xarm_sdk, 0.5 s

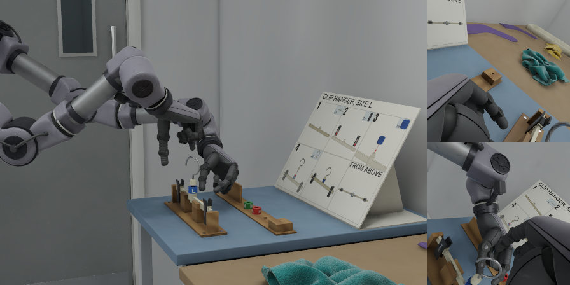R 644 -70 985, 9 15 -99, 49 85 17, 61, tips 15 -6 124, 25 98 125, 5 43 74, -11 40 66, -27 38 59. L 703 -17 890, -25 -81 -53, -97 18 19, 11, tips 15 -28 125, 22 -64 126, 5 -44 74, -11 -40 66, -27 -38 59. Base. Camera 971 -1486 1263, -17 97 -17, 98 17 0
right.set_servo_cartesian([643.8, -70.4, 984.6, 170.1, 0.0, 149.9])
right.set_gripper_position(543)
right.move_thumb(15.0, -5.7, 124.2)
right.move_index(25.2, 97.9, 125.5)
right.move_middle(5.0, 43.4, 74.1)
right.move_ring(-11.3, 40.2, 65.9)
right.move_little(-27.1, 38.0, 59.2)
left.set_servo_cartesian([702.8, -16.5, 890.3, 160.1, -55.8, -83.7])
left.set_gripper_position(95)
left.move_thumb(15.0, -28.2, 124.7)
left.move_index(22.0, -64.4, 125.5)
left.move_middle(5.0, -43.5, 74.3)
left.move_ring(-11.3, -39.7, 66.2)
left.move_little(-27.0, -37.6, 59.5)
base.move(0.0, 0.0, 0.0)

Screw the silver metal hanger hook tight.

right.set_servo_cartesian([644.9, -69.7, 983.7, 170.1, 0.0, 149.8])
right.set_gripper_position(542)
right.move_thumb(15.1, -5.3, 124.3)
right.move_index(25.4, 97.7, 125.5)
right.move_middle(5.0, 43.7, 73.7)
right.move_ring(-11.5, 40.1, 65.5)
right.move_little(-27.3, 37.7, 58.5)
left.set_servo_cartesian([704.7, -17.4, 889.3, 160.8, -55.8, -83.7])
left.set_gripper_position(97)
left.move_thumb(15.1, -28.3, 124.7)
left.move_index(21.6, -63.6, 125.5)
left.move_middle(5.0, -43.5, 73.7)
left.move_ring(-11.5, -40.1, 65.8)
left.move_little(-27.1, -37.4, 59.3)
